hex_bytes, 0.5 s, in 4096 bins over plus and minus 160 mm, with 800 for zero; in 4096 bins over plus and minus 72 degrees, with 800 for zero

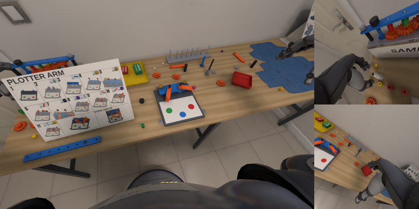R 429 267 320, 0 100 0, -14 0 99, 96, tips 15 -12 123, 21 106 124, 4 106 125, -13 107 122, -28 104 102. L -691 488 376, 0 100 0, 79 0 -62, 34, tips 15 -22 124, 24 -71 125, 6 -72 126, -10 -40 66, -22 -39 59. Base. Camera 1394, 0 83 56, 100 0 0

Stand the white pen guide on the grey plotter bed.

8008008008008008000008008008008008008008008008008008008008008008008647F6A01800800800A43800800800800800800800800800800800800800800800800800800
